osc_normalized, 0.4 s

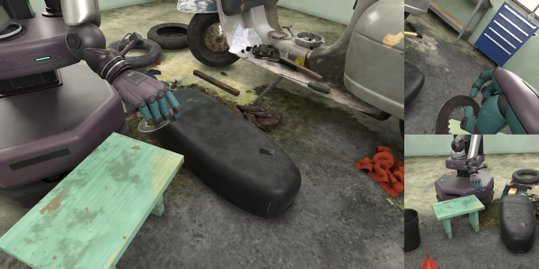R 428 299 356, 29 24 -93, 83 43 36, 8, tips 19 30 108, 20 61 109, 6 45 63, -10 42 56, -22 42 51. Camera 855 157 717, -66 36 -66, 46 89 2

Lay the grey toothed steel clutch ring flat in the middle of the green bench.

[0.153, -0.559, -0.016, -0.064, 0.038, -0.203, 1.00, 0.000, 0.000, 0.000, 0.000, 0.000, 0.000, 0.000, 0.000, 0.000, 0.000, 0.000, 0.000, 0.000, 0.000, 0.000]
